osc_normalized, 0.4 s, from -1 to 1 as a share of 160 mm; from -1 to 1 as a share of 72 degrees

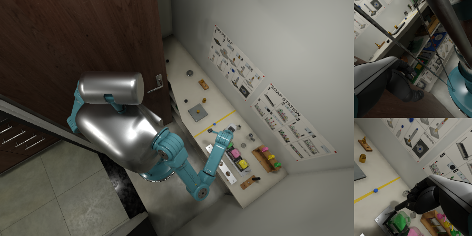R 354 -414 1052, 4 -1 -100, 99 -14 4, 7, tips 15 35 124, 23 58 125, 6 58 125. L 144 173 795, 3 -3 -100, -76 65 -4, 45, tips 15 -17 124, 24 -76 125, 7 -77 125. Base. Camera -69 -372 2169, 26 22 -94, 60 -80 -2

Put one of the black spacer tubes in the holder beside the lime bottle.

[0.000, -0.001, -0.418, 0.000, 0.000, 0.000, 1.00, 0.000, 0.000, 0.000, 0.000, 0.000, 0.000, 0.000, 0.000, 0.000, 0.000, 0.000, 0.000, 0.000, 0.000, 0.000, 0.06, 0.000, 0.000, 0.000, 0.000, 0.000, 0.000, 0.000, 0.000, 0.000, 0.000, 0.000, 0.000]
